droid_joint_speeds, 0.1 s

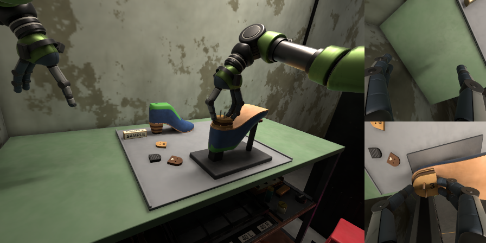R joints 10 -10 115 40 -97 105, 411 -207 191, 0 -1 -100, -29 -96 1, 46, tips 0 -31 145, 12 31 147, -12 33 147. L joints 5 38 57 27 -112 40, 690 223 227, 25 -2 -97, -72 -67 -18, 126, tips 0 75 145, 12 -74 147, -12 -74 147. Torso joints 818. Base. Camera 96 241 342, 71 -62 -33, -64 -77 9

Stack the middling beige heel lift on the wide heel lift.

[0.00, 0.00, 0.00, 0.00, 0.00, 0.00, 0.75, 0.000, -0.040, 0.010, 0.000, 0.028, 0.015, 0.000, 0.050, 0.010, 0.00, 0.00, 0.00, 0.00, 0.00, 0.00, 0.00, 0.000, 0.000, 0.000, 0.000, 0.000, 0.000, 0.000, 0.000, 0.000, 0.000, 0.000, 0.000, 0.00]
